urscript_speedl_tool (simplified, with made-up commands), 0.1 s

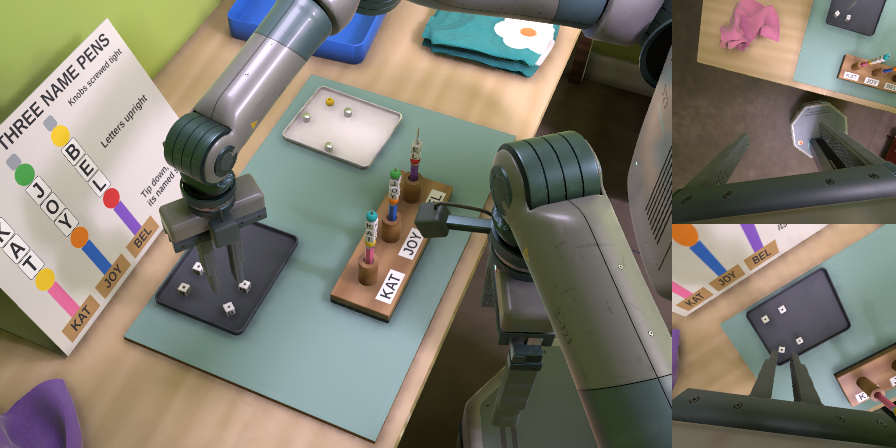R -157 1004 737, 1 100 0, 89 -1 46, 24. L 165 766 466, 0 100 0, 3 0 100, 128. Base. Camera 1098, 0 77 64, 100 0 0

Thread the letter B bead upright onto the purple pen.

right: speedl(in_tool([-0.011, 0.000, 0.030, 0.00, 0.00, 0.00]), a=5)
right: rq_move(208)
left: speedl(in_tool([0.000, 0.000, 0.000, 0.00, 0.00, 0.00]), a=5)
left: rq_move(0)
set_base([0.000, 0.000, 0.00])
